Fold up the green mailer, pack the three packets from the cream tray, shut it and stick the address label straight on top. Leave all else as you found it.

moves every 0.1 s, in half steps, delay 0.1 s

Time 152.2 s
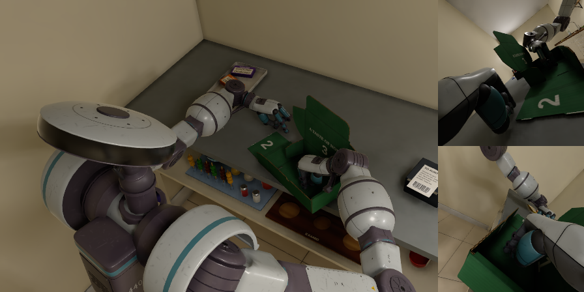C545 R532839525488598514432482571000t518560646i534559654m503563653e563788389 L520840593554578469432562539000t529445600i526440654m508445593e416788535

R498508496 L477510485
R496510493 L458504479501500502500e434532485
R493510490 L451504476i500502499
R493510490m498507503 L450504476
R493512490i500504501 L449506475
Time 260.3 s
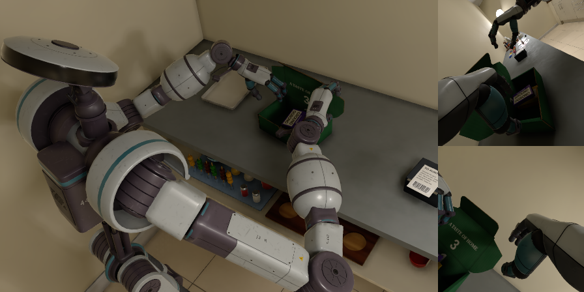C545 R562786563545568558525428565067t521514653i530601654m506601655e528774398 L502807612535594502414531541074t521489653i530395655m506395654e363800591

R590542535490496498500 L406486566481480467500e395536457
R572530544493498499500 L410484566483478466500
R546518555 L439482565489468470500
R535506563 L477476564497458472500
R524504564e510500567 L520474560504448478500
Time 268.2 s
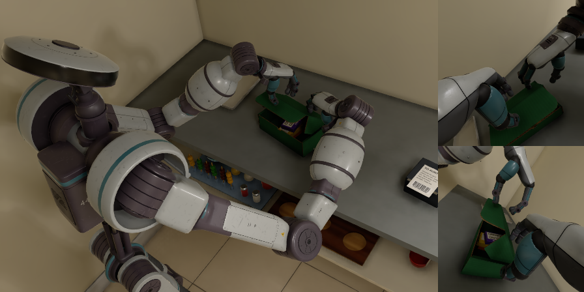C545 R548810574486594531463466586074t521511653i530605654m506606655e514798443 L521792584500600501417500445045t522472653i530404654m506410654e403799580

Lt500502500i500504501m500499500
Ri500499500 Li500503500
hold
Ri500500501
L500504500
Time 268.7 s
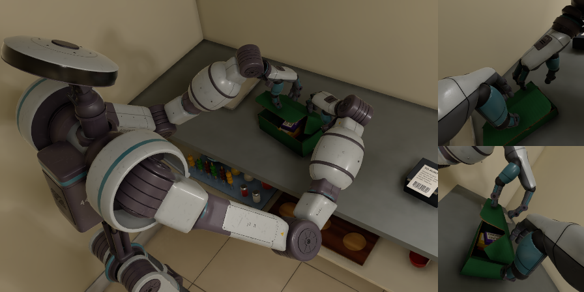C545 R548810574486594531463466586073t521511653i530604655m506606655e514799443 L522793583500600500416500445044t521474653i530410654m506409655e403799580

Ri500501500 L495512498500504500500
R506504512499498498500 L493518495500506500500
R526510550494490497500 L490522494500508500500
R544516590491484496500 L492522493500508500500
R554522609488482495500i500501500 Lt500501500
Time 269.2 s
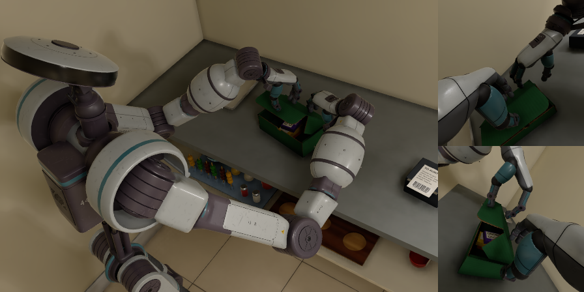C545 R551811579486595529459468585074t521511653i530605655m506606655e518793455 L520796582500600500414500449044t521474653i530410654m506409655e399800580

R546534607487484493500e513420642
R527548592489486492500
R504558572492488493500 L497502499501500497500
R487566545495490494500 L494508497507500487500
R474558524497494495500 L493512495513500477500
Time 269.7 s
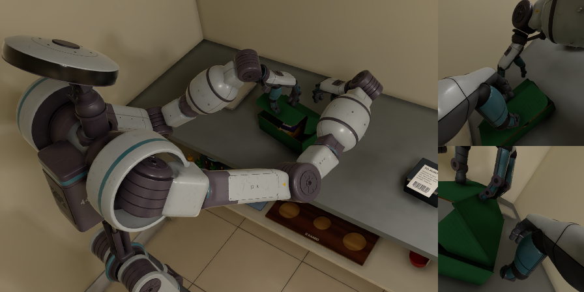C545 R558822601486597518446477581074t521511653i530605655m506606655e518777483 L520797582501600501414501450045t522475653i530410654m506409655e397802579

R467546501498498496500 L493516495516500474500t499499500
R466528491 L494514497517500471500
R481512490 L497518499519500468500
L501526502521500467500
R498502501500500500500 L505532506518502470500
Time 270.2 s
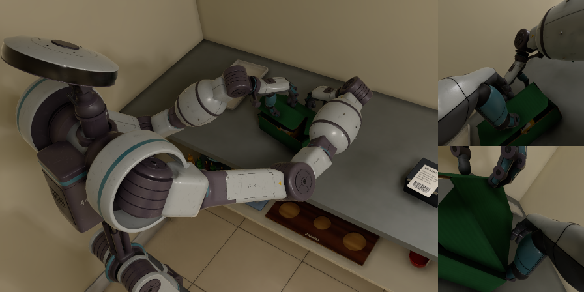C545 R551830601488598517444479580074t520511653i530605655m506606655e515782481 L520801582527595516418532452046t521475653i530410654m506409655e382810575

L507532510516502474500
Rt502500500 L511534512510500481500t500498499
L510536511507500487500
R500502500 L509534509506500490500t500498499
Rt503500501 L503536505506500490500t501499500e474512484
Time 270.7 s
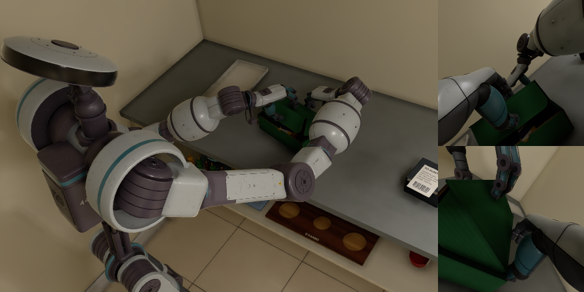C545 R551830601488598517443479580074t520511653i530605655m506606655e515782481 L522807584540589523423546456044t521474653i530410654m506409655e373815570

L498534501506500490500e470514482
L494530497506500490500e469516480
L492524493t500499501
Rt502500500i500499500m500499500 L491522491
Rt501504500i500497500m500498500 L491516491500500500500
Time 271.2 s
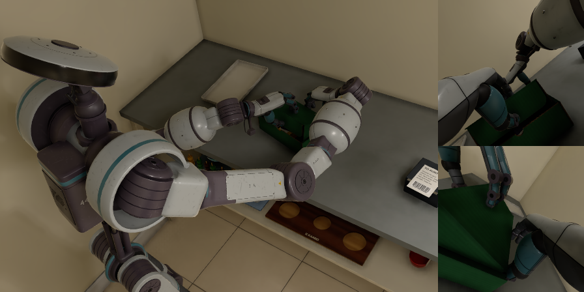C545 R551831601488598517443479580075t520510654i530605655m506605655e515782481 L521814583546585527427553457047t522476653i530408655m506409655e367818566

Rt501508500i500494500m500497500 L491514491499500503500
Ri500496500 Lt500497500
Rt501497500i500503500m500502500 L498504496i500504500
Lt500495499m500503499
Rt501493499 Li500505500
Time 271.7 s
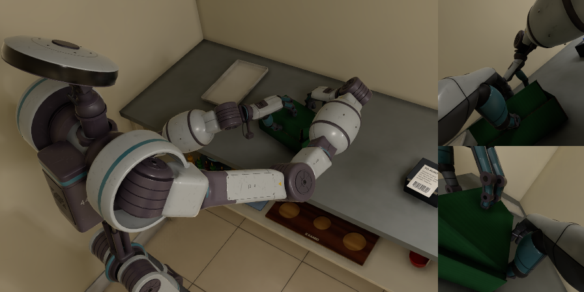C545 R551831602488598517444479580069t521514654i530603655m506604655e515782481 L519815582545586526426552457050t522477654i530406655m506407655e366819565

Rt501495499 L500502500498500501500i500506499m500504499
L500504500496500505500t500494499
L499504498492500511500i500507499m500504499
L494506497490500516500t499494499m500504499
Rt500501500 L487506496490500519500i500506499
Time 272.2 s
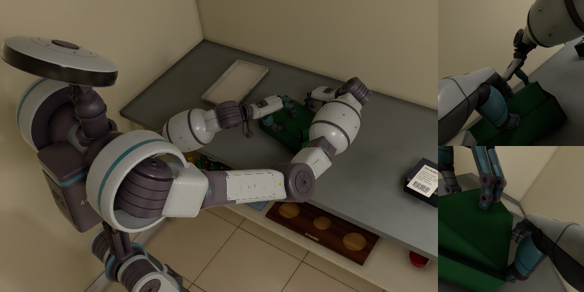C545 R551831602488598517444479580077t522508653i530605655m506606655e515782481 L519816582541588523424547455045t522474653i530409655m506408655e368818567

Rt500502501 L479508498490500519500m501504499
L474510502489500522500
Rt500502500 L478516505489502522500t500502501
R500500500 L486518507490500519500t500504501i500501500m500502500
L493522508491500514500e506490515
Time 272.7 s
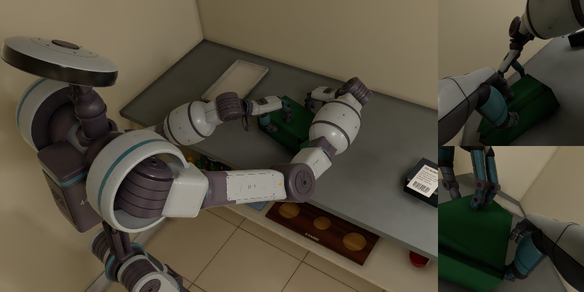C545 R551831602488598517444479580074t522510653i530605655m506606655e515782481 L513818581526595515417530453040t521472653i530412654m506412654e370815571

L496522505i499500500m499500501
L497520504497500504500i500499500m499499501
L500520500
L501516502i500498500m500498500
hold
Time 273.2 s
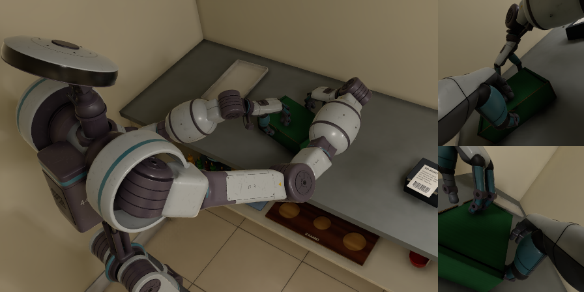C545 R551830601488598517444479580074t522511653i530605655m506606655e515782481 L512823582522597512416525452042t521474653i530411654m506412654e370814572

L500512500i500498501
Li500498501m500498502
Lm500498502
Lm500497502
Re510492493
Re520484487 Li500498500
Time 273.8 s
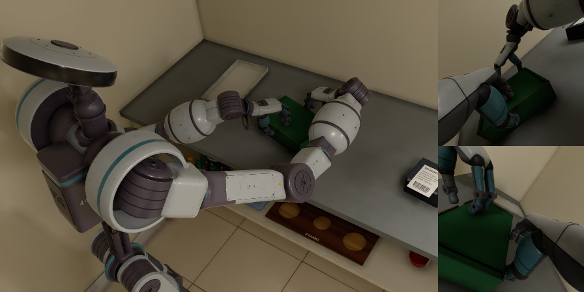C545 R551831601488598517444479580074t522511653i530605655m506606655e516782480 L512823582522597513416525452043t521474653i530410655m506410654e369815572

Re526478484
Re524480485 Li500498500m500497502
R501500502 Li500501500m500496502
Li500501500
hold
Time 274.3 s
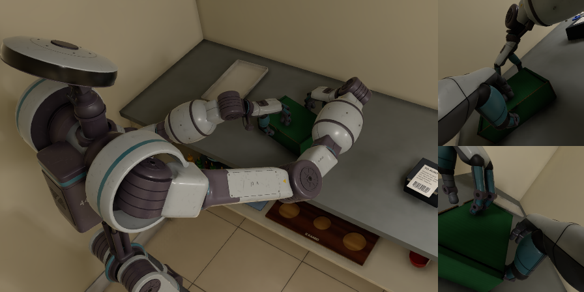C545 R551831601488598517444480580074t522511653i530605655m506606655e520778478 L512823582522597513416525452044t521474653i530409655m506411654e370815572

hold
Lm500495502
Li500501500
R506494499t499503500i500498500m500498500 L502506504t501497500i500503500m500499502
R522462486501502502500t499506500i500495500m500494500 L500484509498504501500t501494500i500506500m500503501
R538434469503506501500t500509500i500491500m500491500 L494462523499512498500m500504501
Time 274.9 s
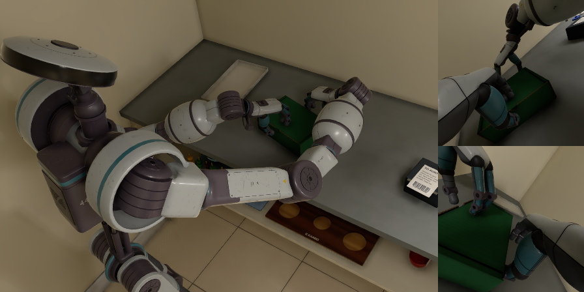C545 R552828601488598517444479580069t521513653i530603655m506603655e521778477 L512822582522597512416525452040t521472653i530412655m506411655e370814572

R546432440510514502500t500511500i500490500m500490500 L485450550500526491500t500495500i500506500m500506500
R538456417513522504500t500511500i500489500m500490500 L475456574500538487500t500496500i500506500m500506500
R531484399517528507500t500510500i500489500m500489500 L464470591501548484500t500496500i500506500m500506500
R527488396519530506500t500509500i500495500m500495500 L463472598502552481500t500496500i500506500m500506500
R527492400519528506500t500502500i500495500m500495500 L466474596502548481500t500496500i500506500m500506500
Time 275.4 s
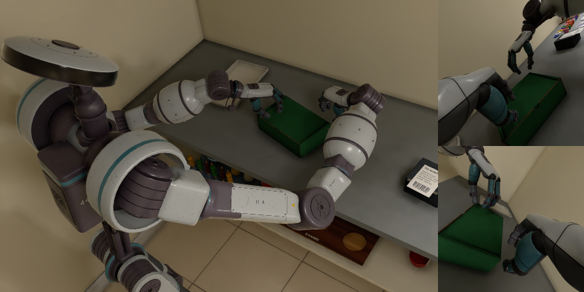C545 R563816579491594532463467587037t522530653i530587655m506588655e525785449 L506812602536593504408536486022t522464654i530422655m506421655e354800592

R524496411516526505500t500502500m500496500 L470480590501542484500t499495500i500506500m500506500e439418570
R523498418514524506500t500499500i500498500m500499500 L473482584499540485500t500495500i500506500m500506500e467448540
R521498419514524506500t500507499i500495499m500498499 L472484582499540485500t500495500i500506500m500506500e490482512
R521496419516524505500t500501500i500499500m500499500 L474482581499540485500t500495500i500506500m500506500e508498503
R523496414516524505500t500502500i500498500 L478486567500534487500t500495499i500507499m500506499e518498504
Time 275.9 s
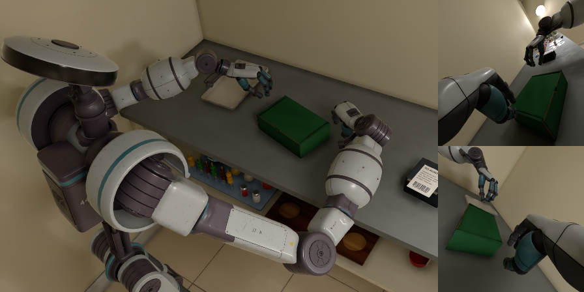C545 R568814561495589544481456588029t522533653i530582654m506584654e520793421 L500807620545589491412546514007t522457654i530431655m506430655e346788601

R527498403517528507500t500499500i500502500 L487490545500524491500t500494499m500506499
R531494394521532505500 L495494521502512495500t500495500i500503500
R533498389521534505500
R534502390521534502500e433526400 Lt500496500
R540506394521534498500 Lt500498499i500502499
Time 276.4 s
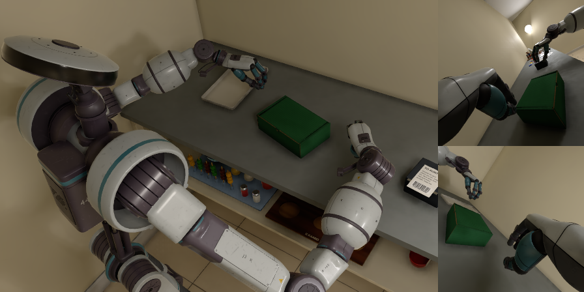C545 R577812534508580560508440579031t522532653i530584654m506584655e508797394 L499805625549586487417551524000t522451653i530435655m506436654e349788602

R543516399521534493500 Lt500494498i500505498m500502499
R547520399520536492500
R548522401522536491500 Lt500497499i500503499m500501500
R549520398522536491500e401554479 L500500500
R547522399522538491500e397562501
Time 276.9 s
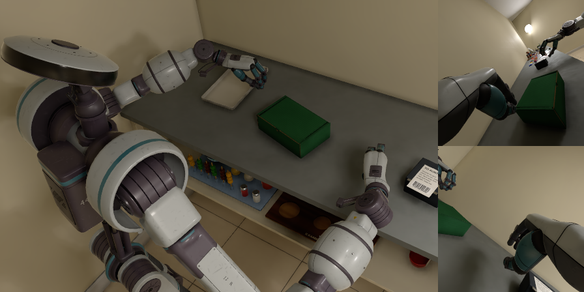C545 R588815512529568567523427564031t522532653i530584654m506584655e487807381 L499806626549586487417550524000t521451653i530436655m506437654e348788602

R549520398520538492500e397564519
R548522401520538490500
R552522404520538490500
R549526421516534492500
R549526450513526495500
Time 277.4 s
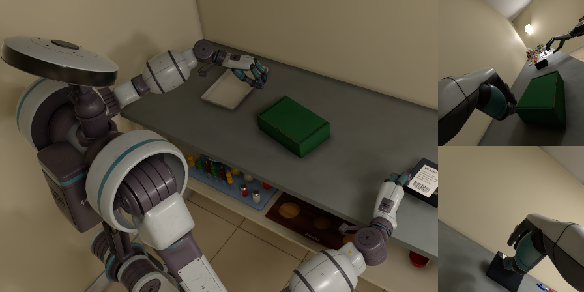C545 R601819488554553565533415542031t521532653i530584654m506584655e465821391 L499806626549586487417550524000t521451653i530436655m506437654e348788602

R546530485509516495500
R546532519504508498500
R536528531
R520514521
hold
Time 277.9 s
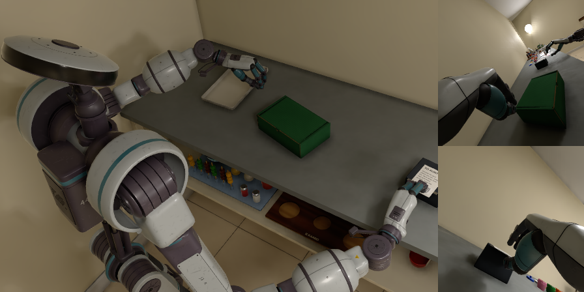C545 R610824490559550563534413536031t522532653i530584654m506584655e467825405 L499806626548586487417550524000t521451653i530436655m506437654e348788602

hold
hold
hold
R501502502
L501502502
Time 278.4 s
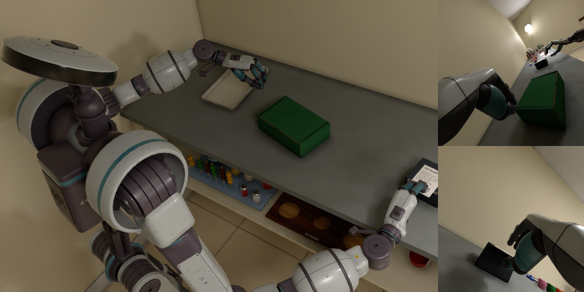C545 R610824489560550563534414537031t522532653i530584654m506584655e467825404 L499806626548586487417550524000t521451653i530436655m506437654e348788602

R501500502 L501502502
hold
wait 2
R510508506e502504521
R518514513e510504533
R522512520e517502532
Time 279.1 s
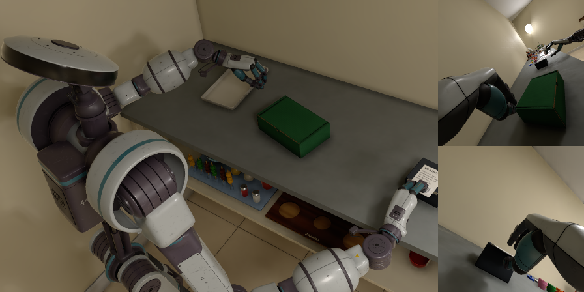C545 R612826491560550563534413536031t522532653i530584654m506584655e468825408 L499806626548586487417550524000t521451653i530436655m506437654e349788602

R523506522e520498521
R522502520e521496519
R521500519
R513498511
hold
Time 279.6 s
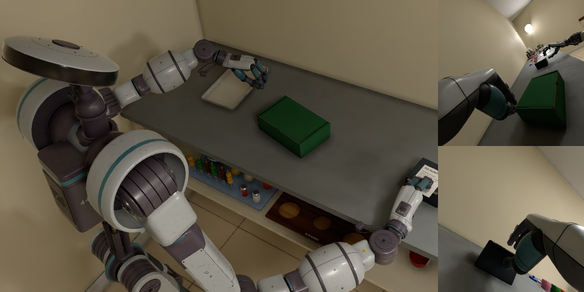C545 R617826496559550563534413537031t521532653i530584654m506584655e473825413 L499806626548586487417550524000t521451653i530436655m506437654e349788602

hold
Ri500499501m500498500
Rt500503501i500496501m500495500
Ri500495500m500495500
Rt500504500i500493499m500495500
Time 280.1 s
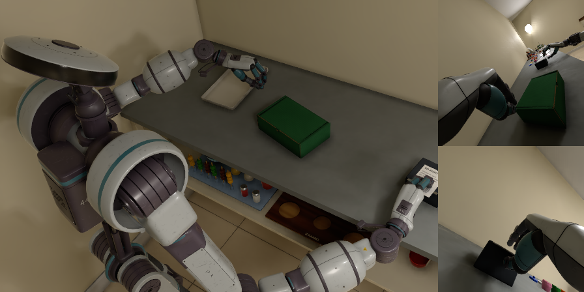C545 R616826496559550563534414537025t522534653i530581655m506579655e473825413 L499806626548586487417550524000t521451653i530436655m506437654e349788602

Rt500505500i500493500m500495500
Rt500505500m500495500
Rt500505500i500494500m500495500
Rt500505500i500493500m500494500
Rt500505500i500493500m500494500
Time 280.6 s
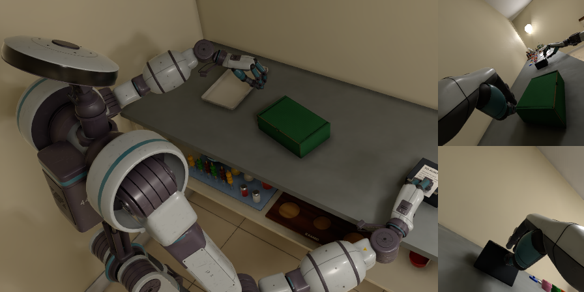C545 R616826496559550563534414537007t522542653i530570655m506570655e473825413 L499806626548586487417550524000t521451653i530436655m506437654e349788602

Rt500505500i500493500m500494500
R500502500t499505500i500499499m500499500
Rt499501500i500498499m500498499
Rt500504498i500493497m500497498
Rt501507497i499489497m500495498 L500500500
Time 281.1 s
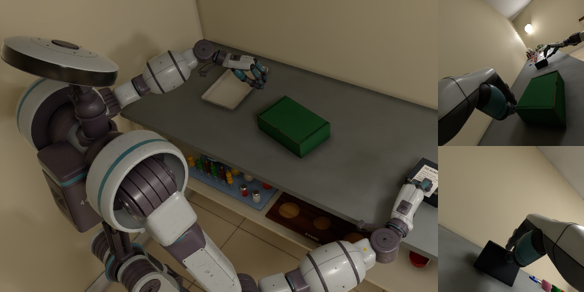C545 R616826496560550563534413536003t521545654i530568656m506569655e473825413 L499806626548586487417550524000t521451653i530436655m506437654e349788602

Rt501509497i499489497m500495498
hold
hold
hold
Re502498490
Re506494477
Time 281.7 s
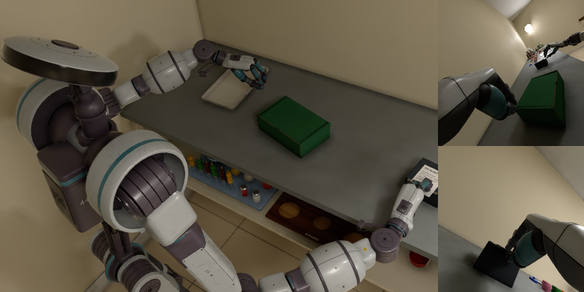C545 R616826496560550563534413536000t521547653i530567656m506567655e473825413 L499806626548586487417550523000t521451653i530436655m506437654e349788602

Re509490466
R498502501e511486461
R494486497e508486455
R486468489 Lt500498499i500502499
R478452480
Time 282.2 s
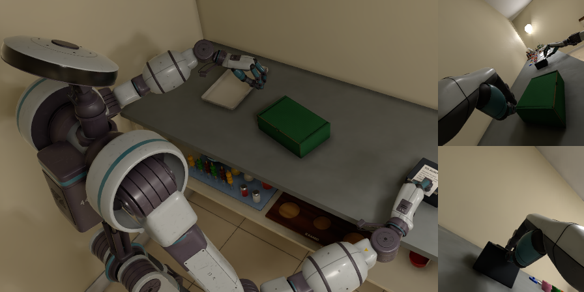C545 R616824496560550563534413536000t521548653i530565655m506566654e475822404 L499806626548586487417550523000t521451653i530436655m506437654e349788602

R470438473 Lt500497499
R465430466 L497496499500500500500
R457432468 L500502500
R451440487
R443454516
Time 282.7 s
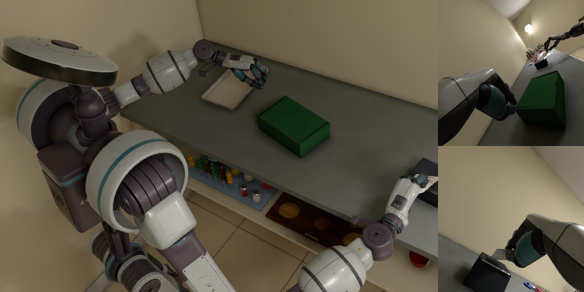C545 R608809488560550562535414537000t521549652i530563655m506565654e475813380 L499806626548586487417550524000t521451653i530436654m506437654e349788602

R434476552502502499500
R429488577t502506498m500498499
R425498590503502501500e538462474
R428498591e549460481
R427500589500502500500e545474499
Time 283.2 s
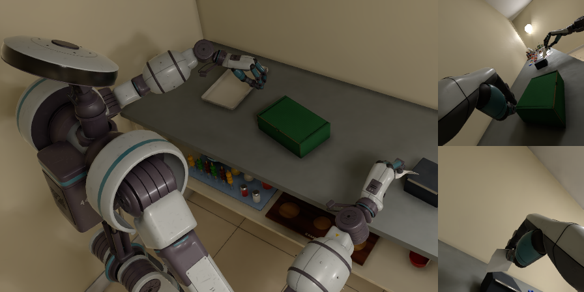C545 R592803503561549562535413535000t521549652i530563655m506564653e482803370 L499806626548586487417550523000t521451653i530436655m506437654e349788602

R424504589500504500500e533494521
R425500590e523510535
R425496590500502500500
R425498590500502500500
R427500589500502500500e501534563
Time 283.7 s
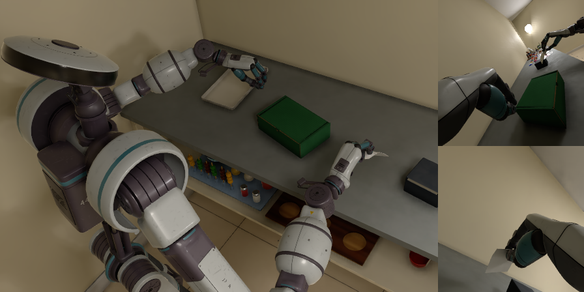C545 R573803526563549560536413534000t521549652i530563655m506564653e487806379 L499806626548587487417550523000t521451653i530436655m506437654e349788602

R427498589500502500500e497536569
R429496589500502500500e493538573
R425500590500502500500e483542581
R425498590500502500500e479542585
R425496590502502499500e473540588
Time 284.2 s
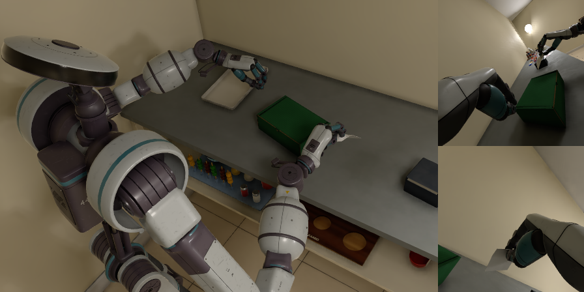C545 R553802551565548558536412532000t521549652i530563655m506564653e485816399 L499806626548587487417550524000t521451653i530436655m506437654e349788602

R427498589502502499500e468540591
R427500589500502500500e464536593
R428498591500504500500e462532596
R428498591e459528595
R428498591502502499500e456524594
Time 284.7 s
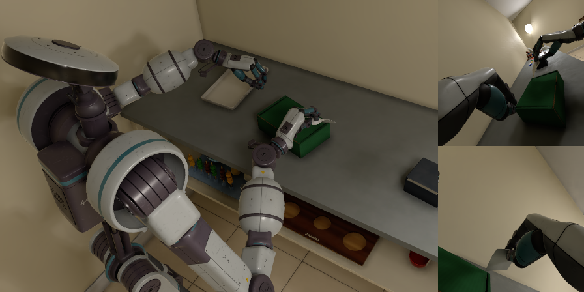C545 R537801572567547557536412531000t521549652i530563655m506564653e476824422 L499806626548586487417550524000t521451653i530436655m506437654e349788602

R427502589500502500500e454520594
R432496582500502500500e476508584
R457498552t503506499e496500549
Re506496517
hold
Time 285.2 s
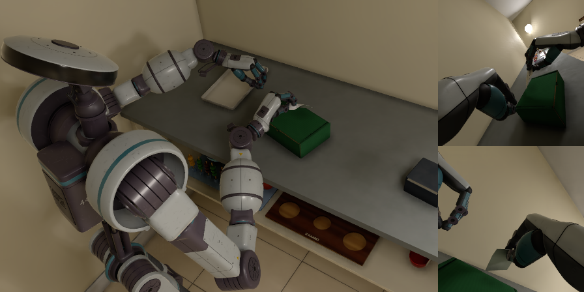C545 R522800590568547555536412530000t521549652i530563655m506564653e470827439 L498806626548587486417550523000t521451653i530436655m506437654e349788602

hold
Rt503507498i500493498m500498499
hold
hold
R500500500
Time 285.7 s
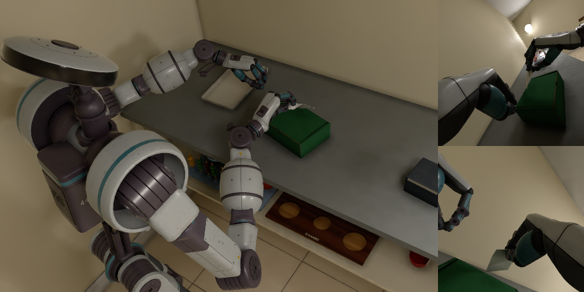C545 R523800590568547556536412530000t522549653i530563655m506562653e471826438 L499806626548586487417550523000t521451653i530436655m506437654e349788602

hold
hold
hold
R500500500503502501500
R500504500512508510500e488504511
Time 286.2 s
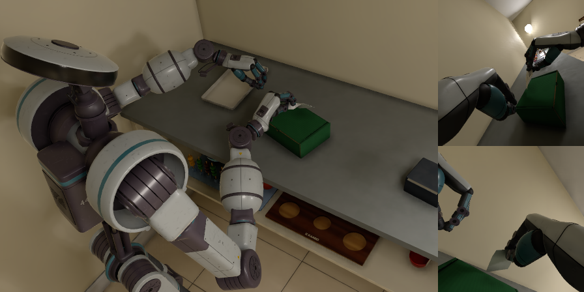C545 R523800590568547556537412529000t522549653i530562655m506562652e470827438 L499806626548587487417550523000t521451653i530436655m506437654e349788602

R500508500521514519500e497500520
R498510501525518523500e513494525
R498510501527520522500e508494528
R500512500527520522500e505496531
R500512500525520523500e493498530
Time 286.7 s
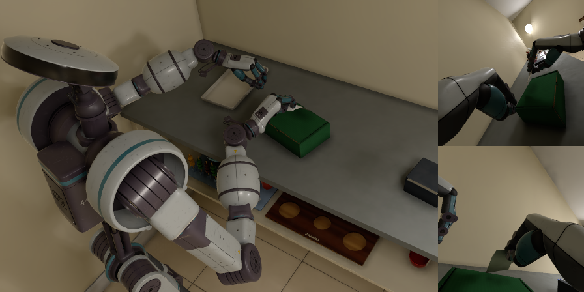C545 R522803590568547556556417502000t522549653i530562655m506562652e471826444 L499806626548587487417550523000t521451653i530436655m506437654e349788602

R500506500516512514500
R500500500505506506500
hold
hold
R500498500500500500500
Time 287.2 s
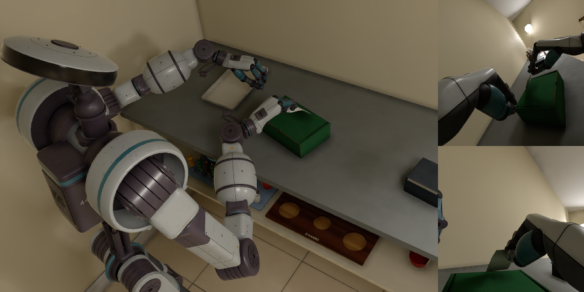C545 R522803589568548556560420496000t522549653i530562655m506562652e470826447 L499806626548586486417550523000t521451653i530436655m506437654e349788602

hold
R498504501 L507502496501502502500
R500516504500496500500 L543506482503512505500
R498530505500492500500 L584512466503522510500
R497538499 L611518454504528512500
